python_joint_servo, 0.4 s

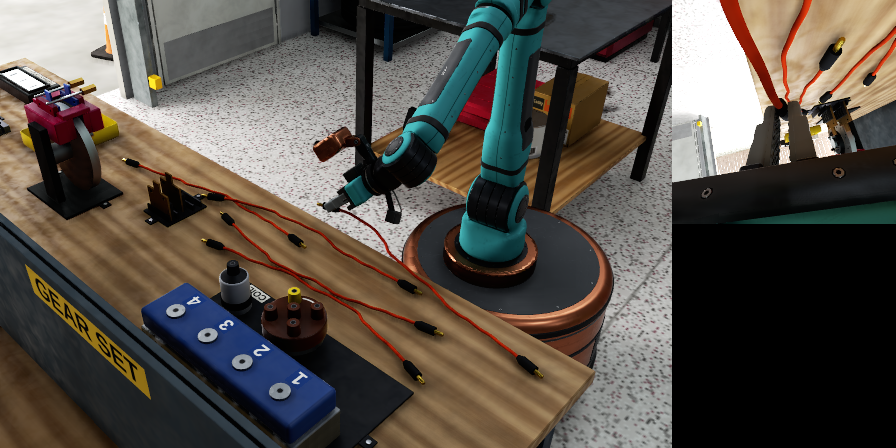R joints -33 -4 123 -54 65 115, 596 152 78, 49 -55 -67, 80 59 10, 10. Camera 1064 1336 929, -30 -76 -58, -93 38 -1
arm.servo_j([-0.575, -0.071, 2.149, -0.944, 1.132, 2.006])
arm.gripper.move(0.010)

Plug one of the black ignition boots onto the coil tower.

arm.servo_j([-0.364, -0.099, 1.947, -0.564, 0.969, 1.999])
arm.gripper.move(0.000)
